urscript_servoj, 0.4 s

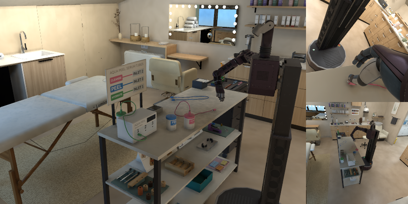R joints 92 72 -129 93 -51 65 61, 332 -323 951, 0 0 -100, -48 87 0, 26, tips 12 20 104, 20 58 105, 5 59 105, -9 34 55, -18 33 50. Torso joints 790. Base. Camera 18 1787 1713, 37 -86 -35, -92 -39 0
servoj([1.6090, 1.2598, -2.2515, 1.6311, -0.8868, 1.1424, 1.0652])
rq_move(174)
set_thumb([0.012, 0.020, 0.104])
set_index([0.020, 0.058, 0.105])
set_middle([0.005, 0.059, 0.105])
set_ring([-0.009, 0.034, 0.055])
set_little([-0.018, 0.033, 0.050])
set_torso([0.790])
set_base([0.000, 0.000, 0.0000])

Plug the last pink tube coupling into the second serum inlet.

servoj([1.6097, 1.2596, -2.2515, 1.6327, -0.8875, 1.1414, 1.0666])
rq_move(173)
set_thumb([0.011, 0.020, 0.104])
set_ring([-0.009, 0.035, 0.055])
set_base([-0.025, -0.059, 0.2271])
